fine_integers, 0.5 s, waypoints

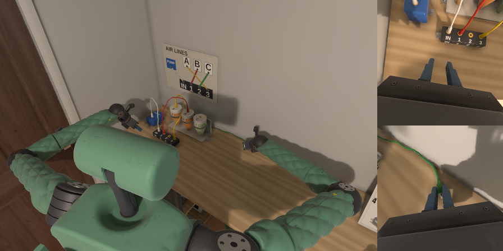R 982 -117 19, 59 38 -71, 54 -84 0, 13. L 804 532 127, 46 -19 -87, -38 -92 0, 30. Base. Camera -198 -292 1094, 71 34 -61, 38 -92 -6
98185,-11706,1934,-26084,-7709,-10763,1271,80445,53151,12704,28872,-5771,7615,3029,0,0,0

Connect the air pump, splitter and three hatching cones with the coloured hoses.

88489,-15942,3681,-26536,-6908,-10938,13,77800,37240,14719,27372,-12409,3824,3029,3,1,9
